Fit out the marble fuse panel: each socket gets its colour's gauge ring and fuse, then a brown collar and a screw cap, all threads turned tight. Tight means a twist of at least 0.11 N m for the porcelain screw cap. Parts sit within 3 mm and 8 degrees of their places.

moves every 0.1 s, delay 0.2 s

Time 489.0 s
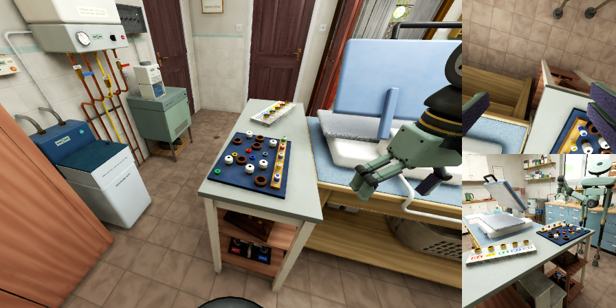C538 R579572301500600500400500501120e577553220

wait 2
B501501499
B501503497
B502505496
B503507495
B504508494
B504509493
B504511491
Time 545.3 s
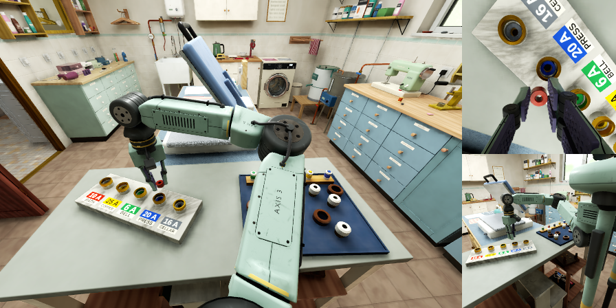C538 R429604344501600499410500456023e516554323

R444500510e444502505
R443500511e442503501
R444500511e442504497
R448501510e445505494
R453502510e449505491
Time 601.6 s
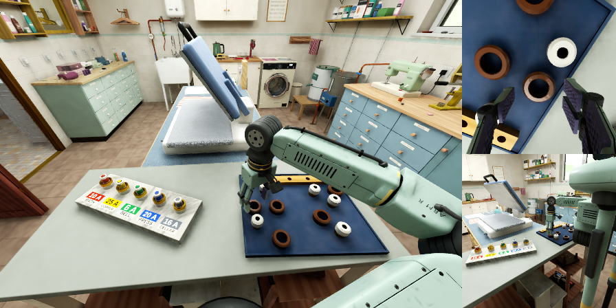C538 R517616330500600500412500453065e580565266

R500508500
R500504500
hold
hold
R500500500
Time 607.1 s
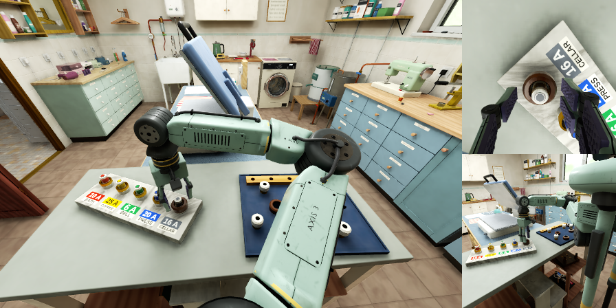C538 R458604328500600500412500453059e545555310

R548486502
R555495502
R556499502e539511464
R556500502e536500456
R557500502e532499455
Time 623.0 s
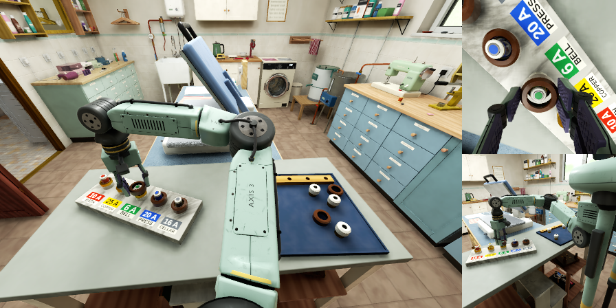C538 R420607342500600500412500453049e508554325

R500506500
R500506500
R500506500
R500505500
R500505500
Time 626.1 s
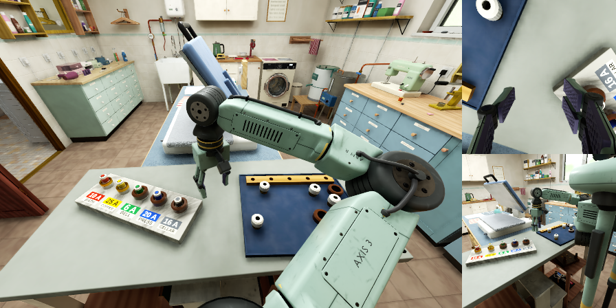C538 R490598331499600500412499453065e567558288

R558500493e523497448
R559501493e520500449
R557500493e516503454
R557500493e512499453
R558500493e508499456
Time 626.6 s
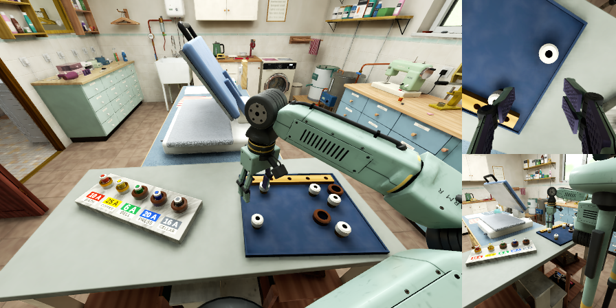C538 R524598326499600500412499453065e579558261

R558500493e505496457
R558502493e502495461
R558504493e502501467
R555508493e503511475
R549516494e504516480
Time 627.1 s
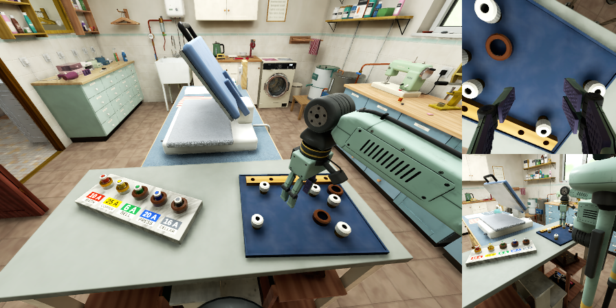C538 R551599322499600500412499453065e582558239

R541523495e502510482
R525524497e499499486
R512520499e499498492
R504512500e500500496
hold
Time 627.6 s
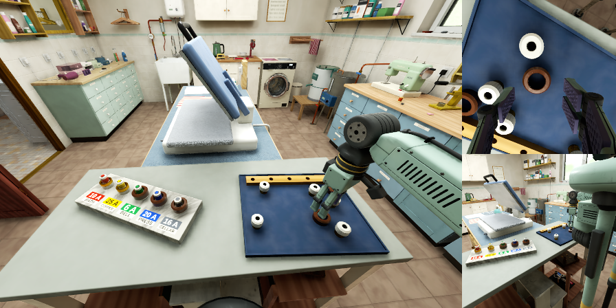C538 R569610320500600500412499453065e582561231

hold
hold
hold
R499507500
R499513500
R500518500
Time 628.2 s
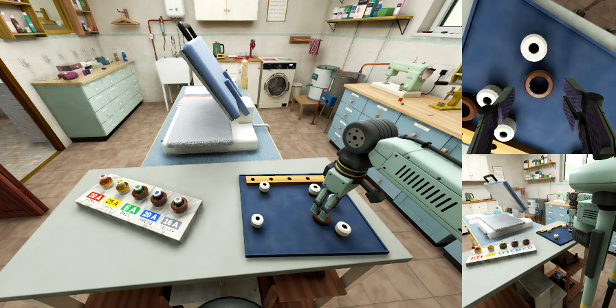C538 R569612320500600500412500453065e582562231

R500519500
R500517500
R500512500500500500481e500502500
R500507500e500500499
R500503500
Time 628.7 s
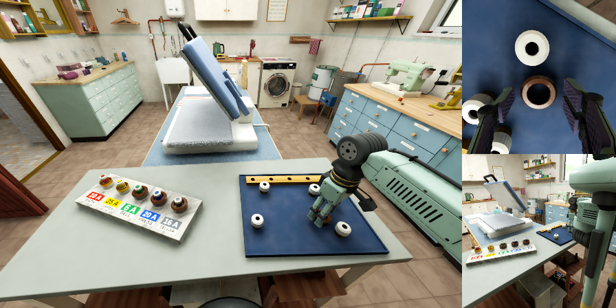C538 R569619320500600500412500453065e583566231

R500502500
hold
hold
hold
R500501500500500500496
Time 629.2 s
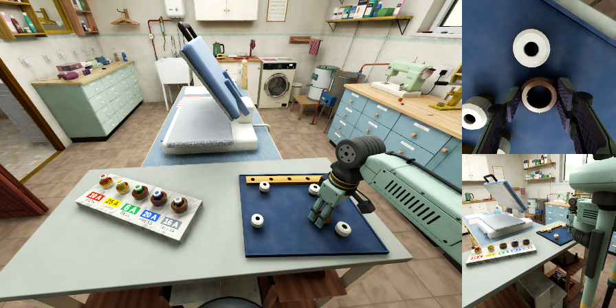C538 R569620320500600500412500453049e583566231

hold
hold
R499489500
R497477501
R489463502e496481504
R479457503e494475509
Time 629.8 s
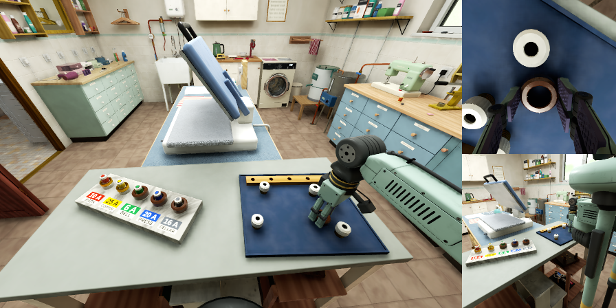C538 R569617320500600500412500453049e583565231

R467460505e493474514
R458468507e493477518
R451476508e493479521
R448482508e493481524
R447487507e493486527
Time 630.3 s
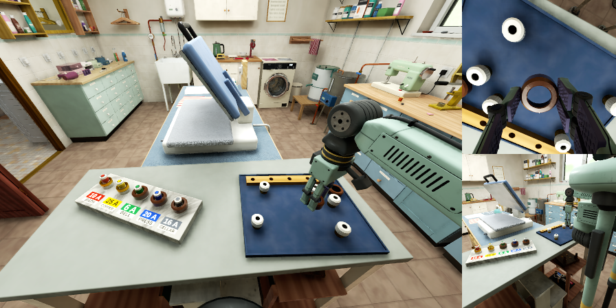C538 R553598322500600500412500453049e579552239

R445490508e496497535
R445494508e495499538
R445496509e490492538
R446498508e488495541
R446499508e487501545
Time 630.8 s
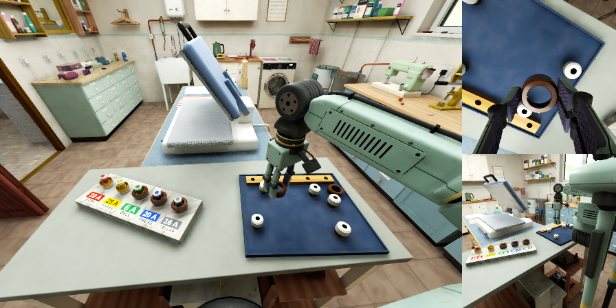C538 R522592328500600500412500453049e576547257

R446500509e483500546
R446500509e480503548
R445500508e476501546
R444500508e472503548
R446500508e469504546
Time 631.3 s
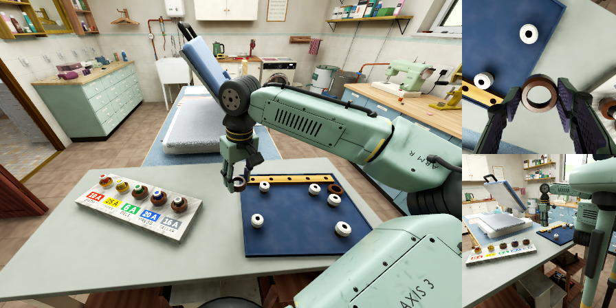C538 R496592332500600499412500453049e566547282

R445500508
R446500508e462502540
R445499508e459506540
R446500508
R447501508
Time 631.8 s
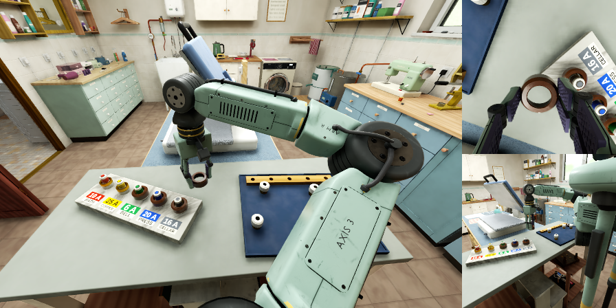C538 R467592337500600499412500453049e547548305

R446500509
R446500509e451493519
R445500508e449502520
R445499508e448510520
R445500509
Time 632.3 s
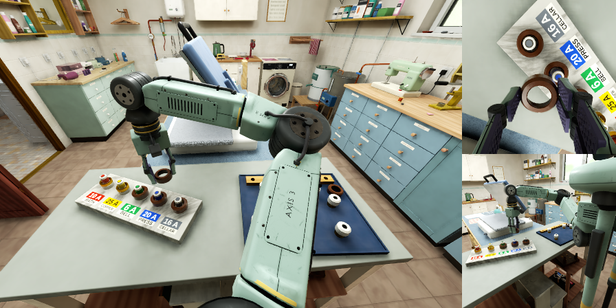C538 R436592342500600499412500453049e522547319

R446502509
R447505508
R449511508e450506503
R461522507e466509502
R477530505
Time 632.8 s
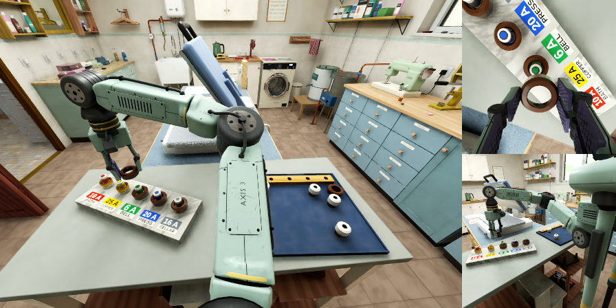C538 R410593346500600499412500453049e493551325

R490530503
R498523501
R500511500
R501504501
hold
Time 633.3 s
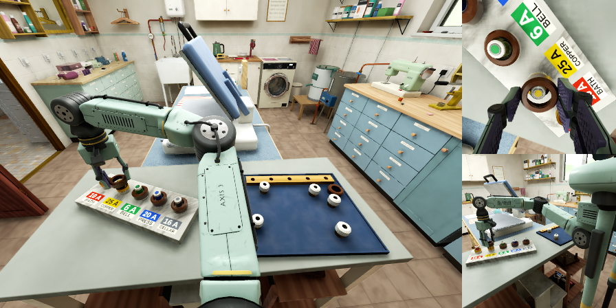C538 R401607348500600500412500453049e488557327

hold
hold
R500502500
R501504500
R501505500
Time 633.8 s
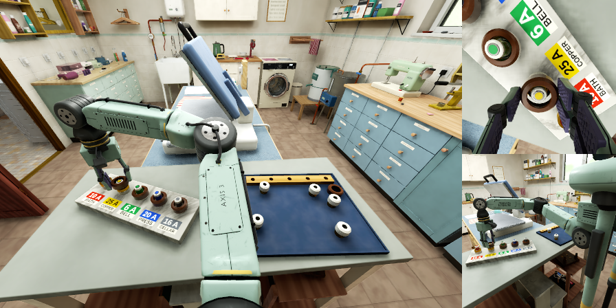C538 R401607348500600500412500453049e488558327

R500505500
R500506500
R500506500
R500506500
R500505500
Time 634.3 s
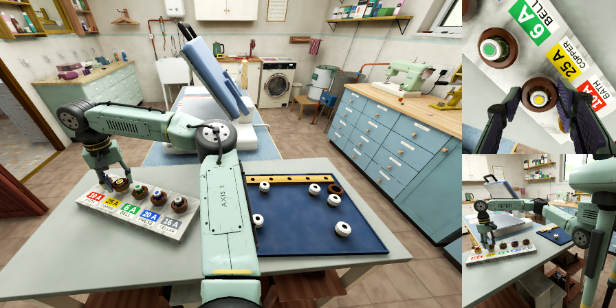C538 R401610348500600500412500453049e489559327

R500505500
R501505500
R500504500
R500502501500500500510
hold
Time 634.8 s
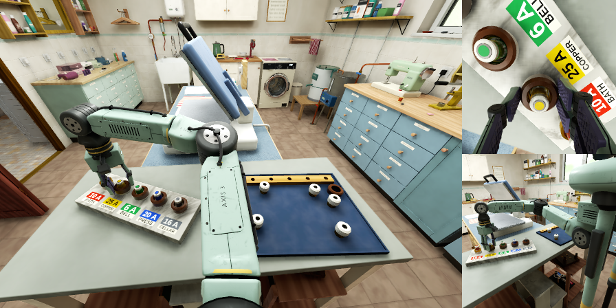C538 R401613348500600500412500453049e489561328

R500500500
hold
hold
hold
R500488500e499490497
R502475500
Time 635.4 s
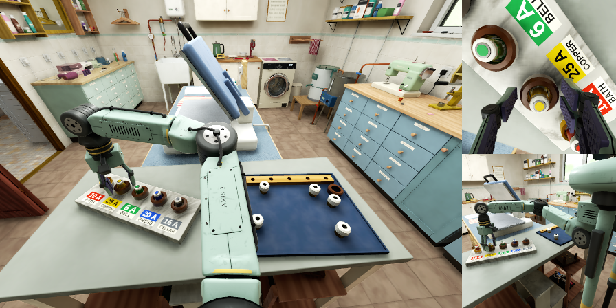C538 R401613348500600500412500453059e489561328

R513464500
R527464500500500500506
R541473501e537486496
R550485501500501500500e547489495
R556494501500502499500e552496494
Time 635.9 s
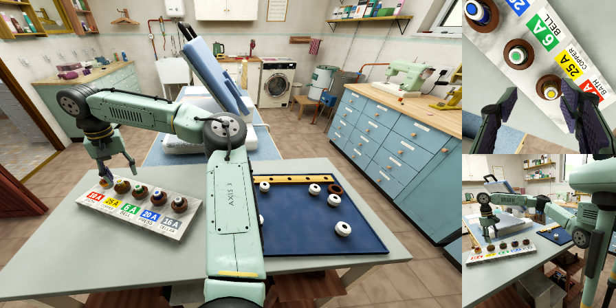C538 R411598348499600500412499453064e498553325

R557498501500503499500e553499491
R557500501499503499500e552500488
R558500501499503500500e551502486
R556500500499503500500e549504484
R556501500499503499500e547505481
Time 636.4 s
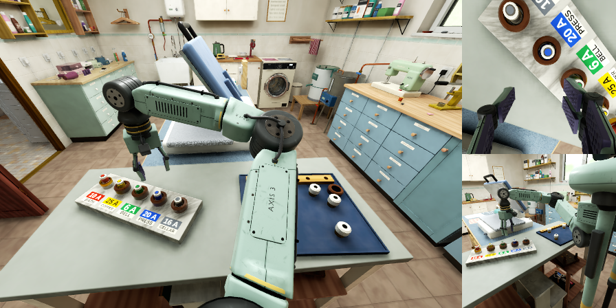C538 R444596348499600501410499457065e525552319

R558501501499503499500e546505478
R557500501e543506476
R558500501500502499500e542507474
R557500500500503499500e540508472
R556501501500503500500e536508471
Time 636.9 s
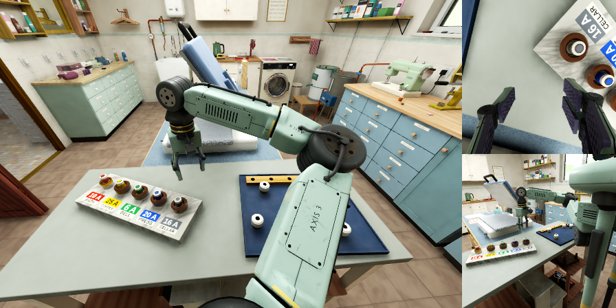C538 R471596348500600500408500461065e549555307

R556501501500503500500e533508470
R557500501499503499500e531500465
R556500500499503499500e526492463
R556500501500503499500e524496464
R555500501e521505469
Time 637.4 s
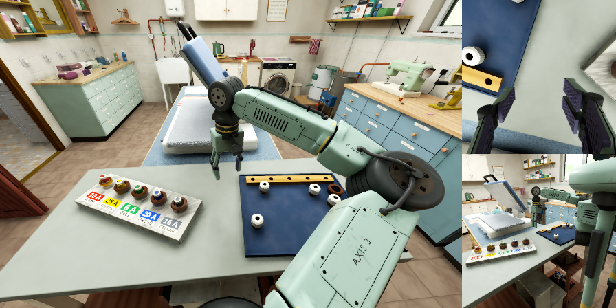C538 R501596347500600500406500466065e567556289

R556500501500503500500e519508471
R556500500e515499469
R557500500500503499500e512491467
R556500501500503499500e509494473
R555500501500503499500e509502478
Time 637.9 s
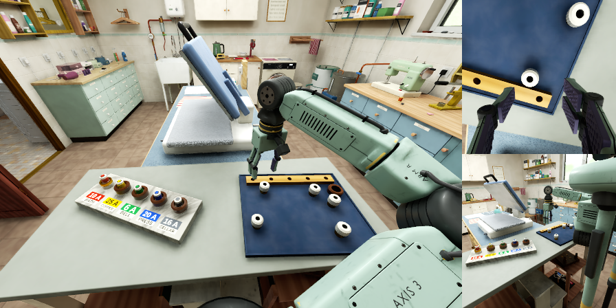C538 R530596347499600500404499470065e576557271

R557500501500503499500e508506482
R556500500500503499500e507506484
R556500501500503500500e505505487
R556502501500502500500e504505490
R556504501500503499500e502498489
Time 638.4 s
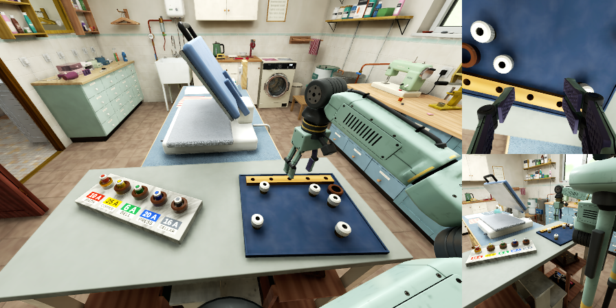C538 R563596347499600500403499476065e579559262

R555508501500503499500e500492491
R553511500500503499500e501498495
R547520501e503509498
R536526501500502499500e504515499
R522526501500502499500e503512499
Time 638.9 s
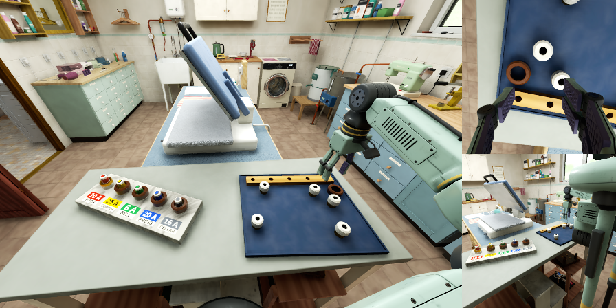C538 R590603346499600499402499480065e580560259

R510521501
R502511501501501499500
hold
hold
hold
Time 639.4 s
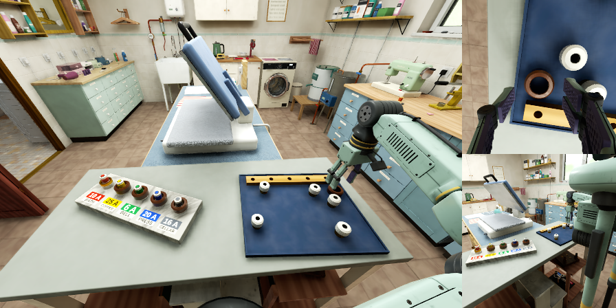C538 R594610346500600500402500482065e582564258

R499507500
R499514500
R500518500
R500518500
R500516500
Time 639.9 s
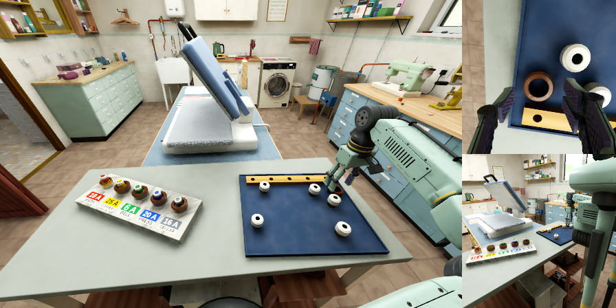C538 R594615346500600500402500482065e582567258

R500512500500500500481
R500507500
R500504500
R500502500
hold
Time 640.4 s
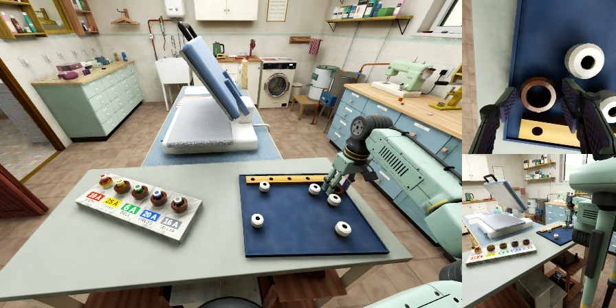C538 R594620346500600500402500482054e583570257

hold
hold
R500501500500500500496
hold
hold
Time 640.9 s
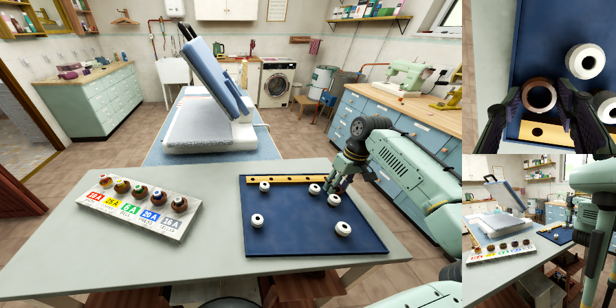C538 R594620347500600500402500482049e583570257

R499489500e498490500
R496475500
R487461501
R477456501
R464458501e493476504
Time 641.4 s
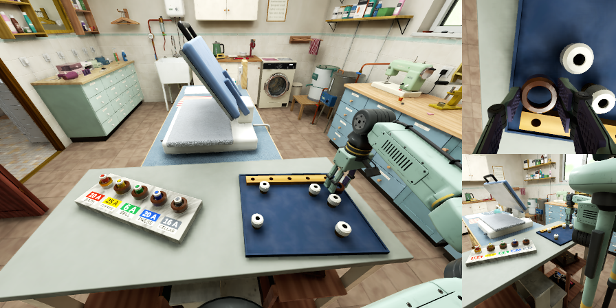C538 R590609347500600500402500482049e582565258

R455467501e493478504
R449476501e494484505
R446483501e494487507
R445488501e494490509
R443491501e493490512
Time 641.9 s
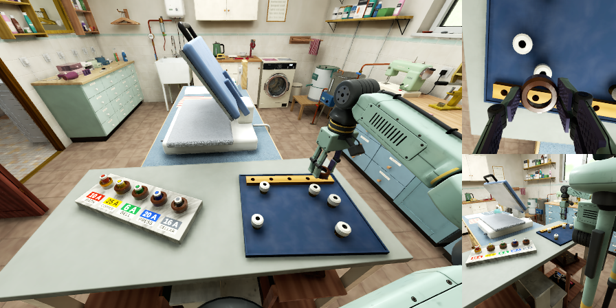C538 R569595347501600500402501482049e579555260

R442493502e492490514
R443496502e491490516
R443498501e490492519
R443499501e488491520
R442499501e486490522
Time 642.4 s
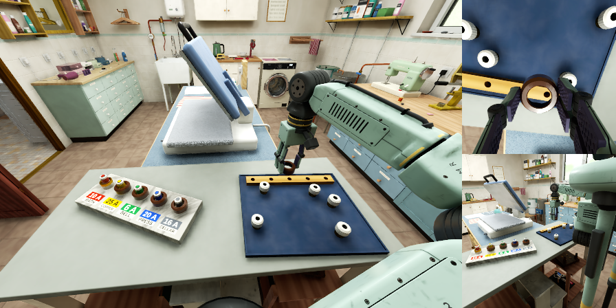C538 R539592349501600500402501482049e574550268

R443500501e485491524
R444500501e485501530
R443500501e484507535
R443500502e480503534
R443500501e475495531
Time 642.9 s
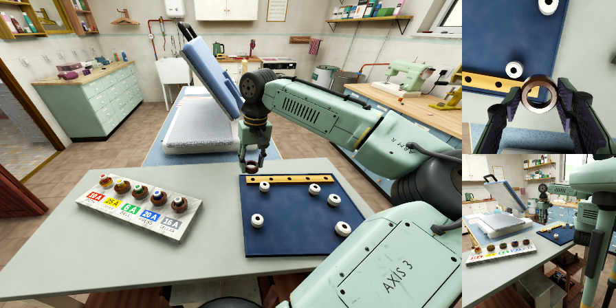C538 R508592350501600500402501482049e566548283

R443500501e473499533
R444500501e472507537
R444500502e469504534
R442500501e463497530
R442500501e460493526
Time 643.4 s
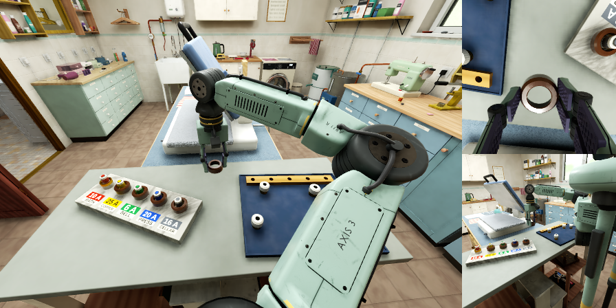C538 R478592351500600500402500482049e552548301

R443499501e459503529
R443500501e457510530
R442500501e454507526
R442500501e452500520
R443499501e451498515
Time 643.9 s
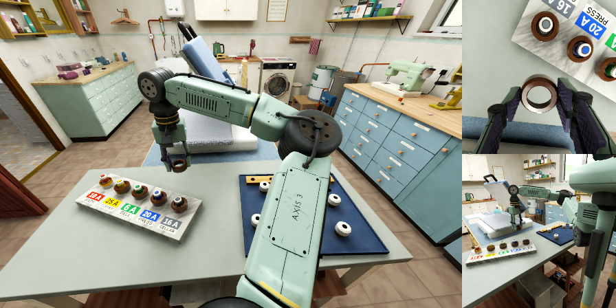C538 R448592352501600499402500482049e529549316

R443500501e449500513
R444500501e449500509
R443500501e447500506
R442500501e444502503
R443500502e444503499
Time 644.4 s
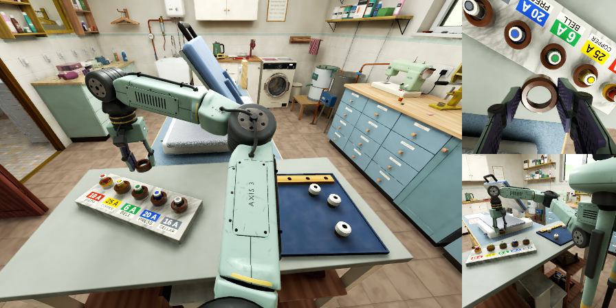C538 R418592353501600499402501482049e501548323

R444501502e443505496
R443503502e441508492
R446508502e443510489
R463521501e465512493
R480532501
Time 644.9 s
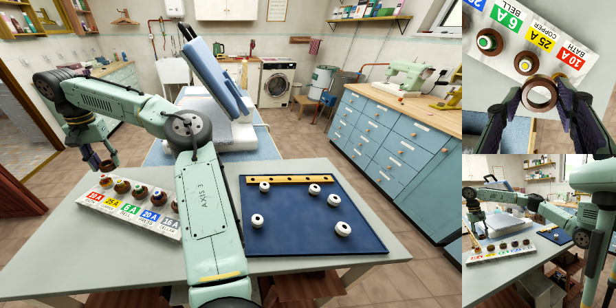C538 R388594354501600499402501482049e470552321

R493533502
R498524502
R500512501
R501504500
hold
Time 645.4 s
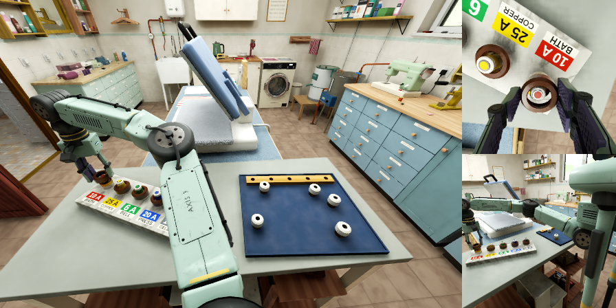C538 R383607355500600500402500482049e466558322

hold
R500500500
R500502500
R500504500
R501505500
R501506500
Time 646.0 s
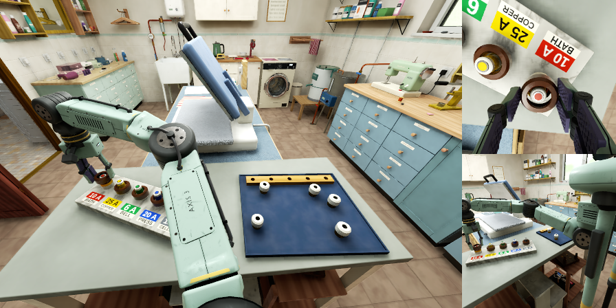C538 R383608355500600500402500482049e466559323

R500506501
R500506501
R500506500
R500505500
R500505500
